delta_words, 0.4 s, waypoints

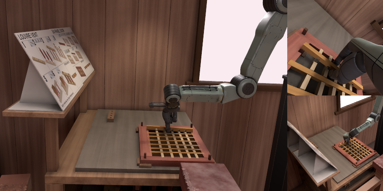R 153 535 1373, 10 99 5, 5 -6 100, 0, tips 20 41 148, 22 68 151, 8 52 85, -14 49 76. Base. Camera 592, 1 26 97, 100 -5 0

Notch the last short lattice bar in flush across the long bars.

R up 5 ccw 4 close 1t499502500i500498499m500500501r500500500 B500500500
